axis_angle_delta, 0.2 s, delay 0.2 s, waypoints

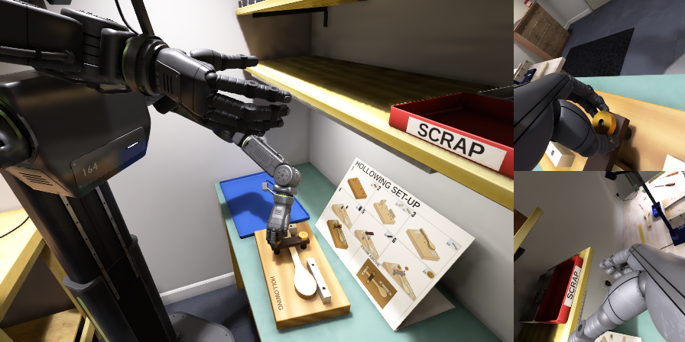R 515 -81 646, 74 65 -16, 59 -75 -30, 81, tips 13 -10 103, 18 89 104, 3 90 105, -11 90 102, -24 88 86. L 414 208 102, 1 1 -100, 7 100 1, 28, tips 13 -17 105, 20 -57 106, 5 -58 106, -9 -36 47, -18 -35 42. Base. Camera 619 -371 703, -34 80 -49, 93 35 -8

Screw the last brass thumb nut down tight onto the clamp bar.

right position: 0.0 0.0 0.0; rotation: -0.19 -0.62 -0.76 0.1
left position: 0.0 -0.1 0.2; rotation: -0.02 0.00 1.00 60.7; gripper: 3.2; thumb: 0.0 0.3 0.0; index: -0.1 -0.4 0.0; middle: 0.0 -0.2 -0.1; ring: 0.0 0.0 0.0; little: 0.1 0.1 0.1
base: 0.0 0.0 0.0
